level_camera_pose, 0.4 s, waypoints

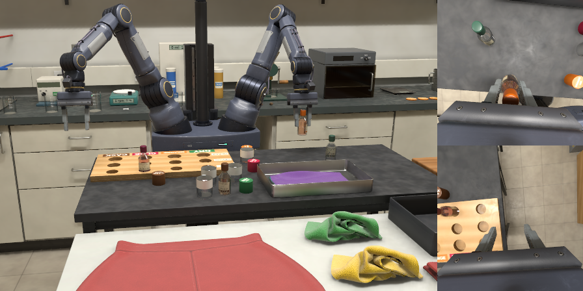R -491 379 1546, 3 97 -24, -99 0 -13, 59. L 330 427 1782, 3 98 -17, -99 1 -13, 38. Base. Camera 550, 0 28 96, 100 1 0
R377595637503597476401500487059 L583607695503598483401501487038 B500500500

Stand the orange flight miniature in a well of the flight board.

R377595636504597476401500487059 L547604676502598483401500487034
